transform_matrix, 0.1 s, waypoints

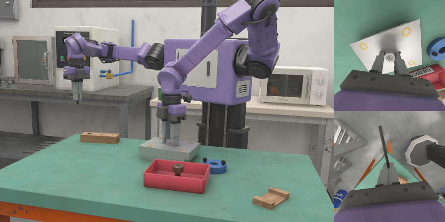R 410 -381 152, 0 0 -100, -98 21 0, 5. L 399 97 60, 0 0 -100, 21 98 0, 31. Base. Camera 1257 769 360, -77 -62 -18, -63 78 2
right matrix: -0.207 -0.978 0.003 0.410 -0.978 0.207 0.003 -0.381 -0.003 -0.002 -1.000 0.152; gripper: 0.005
left matrix: -0.978 0.207 -0.003 0.399 0.207 0.978 -0.001 0.097 0.003 -0.001 -1.000 0.060; gripper: 0.031
base: 0.000 0.000 0.000

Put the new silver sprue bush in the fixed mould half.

right matrix: -0.202 -0.979 0.003 0.411 -0.979 0.202 0.005 -0.381 -0.006 -0.002 -1.000 0.152; gripper: 0.000
left matrix: -0.978 0.210 0.001 0.401 0.210 0.978 0.005 0.097 0.000 0.005 -1.000 0.060; gripper: 0.048
